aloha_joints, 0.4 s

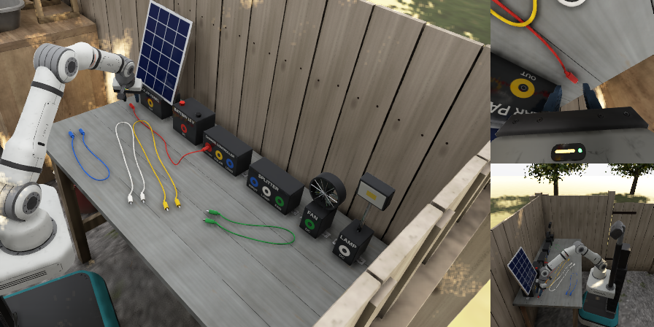R joints -44 38 83 14 36 -29, 547 508 48, 19 38 -91, -89 46 0, 41. Torso joints 371. Base. Camera 166 -963 986, 43 63 -65, 87 -49 11
[-0.761, 0.672, 1.445, 0.245, 0.627, -0.506, 0.37, 0.371, 0.000, 0.000, 0.000]

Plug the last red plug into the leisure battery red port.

[-0.761, 0.706, 1.472, 0.268, 0.568, -0.534, 0.38, 0.371, 0.000, 0.000, 0.000]
